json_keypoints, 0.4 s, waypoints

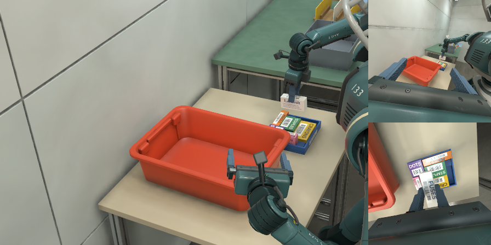R 324 -388 183, 8 -3 -100, -27 -96 1, 27. L 329 323 434, 27 -96 -7, -95 -26 -16, 110. Base. Camera 153 1323 1193, 27 -79 -54, -96 -28 -7
{"right": {"points": [314.0, -384.3, 302.4, 330.1, -365.1, 182.6, 317.3, -410.6, 183.0]}, "left": {"points": [296.9, 438.2, 442.1, 267.3, 306.2, 423.6, 391.3, 339.6, 444.1]}, "base": [0.0, 0.0, 0.000]}

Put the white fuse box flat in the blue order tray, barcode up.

{"right": {"points": [275.9, -468.6, 246.2, 288.3, -454.0, 126.5, 281.1, -487.1, 126.6]}, "left": {"points": [296.8, 438.1, 442.3, 267.3, 306.1, 423.6, 391.2, 339.5, 444.2]}, "base": [-0.1, -0.3, 0.000]}
